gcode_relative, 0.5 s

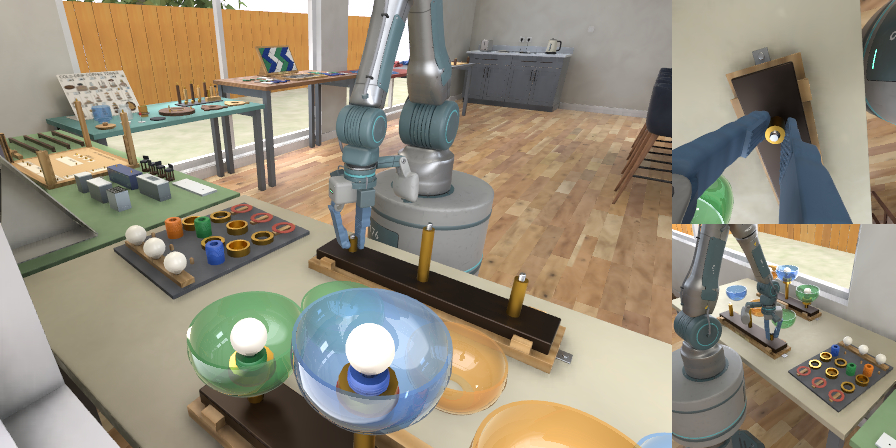R 336 158 69, 0 0 -100, -99 13 0, 19. Base. Camera 737 805 484, -43 -79 -44, -88 47 1

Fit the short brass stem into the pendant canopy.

G91 G1 X0.9 Y0.7 Z-3.8 A-0.1 B0.1 C0.0 S59.3
